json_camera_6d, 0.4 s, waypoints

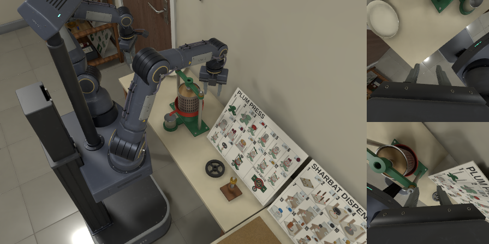R 123 -129 1340, 1 63 77, 98 15 -13, 46. L -252 -313 1527, 1 63 78, -24 76 -61, 43. Base. Camera 1236, -1 -63 -78
{"right": {"position": [0.123, -0.129, 1.340], "rotation": [0.199, -0.759, 0.619, 0.980, 0.149, -0.132], "gripper": 0.046}, "left": {"position": [-0.252, -0.313, 1.527], "rotation": [0.972, 0.176, -0.158, -0.236, 0.756, -0.611], "gripper": 0.043}, "base": [0.000, 0.000, 0.000]}

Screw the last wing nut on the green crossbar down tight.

{"right": {"position": [0.092, -0.120, 1.333], "rotation": [0.077, -0.773, 0.630, 0.997, 0.055, -0.054], "gripper": 0.046}, "left": {"position": [-0.252, -0.313, 1.526], "rotation": [0.972, 0.176, -0.158, -0.236, 0.756, -0.611], "gripper": 0.043}, "base": [0.000, 0.000, 0.000]}
